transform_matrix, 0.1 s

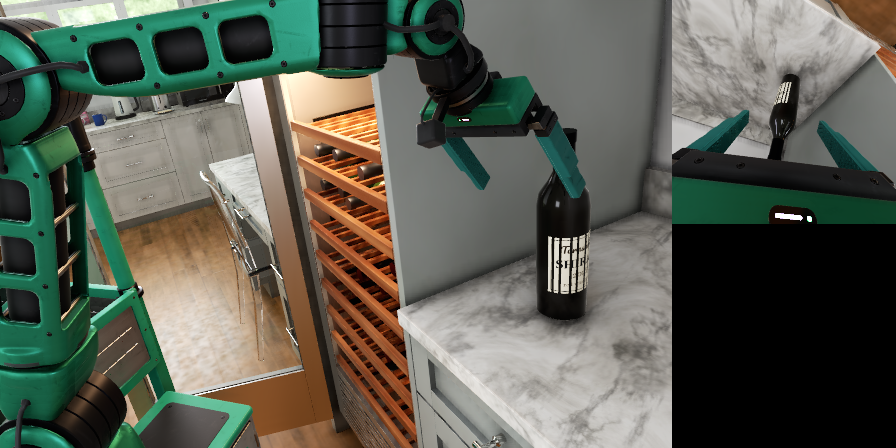R 831 295 255, 35 46 -82, -86 50 -9, 128. Camera 848 -366 492, -39 84 -38, 92 35 -16
matrix: -0.369 -0.861 0.350 0.831 -0.733 0.502 0.460 0.295 -0.571 -0.087 -0.816 0.255; gripper: 0.128

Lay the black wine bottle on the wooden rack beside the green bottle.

matrix: -0.377 -0.881 0.286 0.842 -0.723 0.473 0.504 0.298 -0.579 -0.017 -0.815 0.250
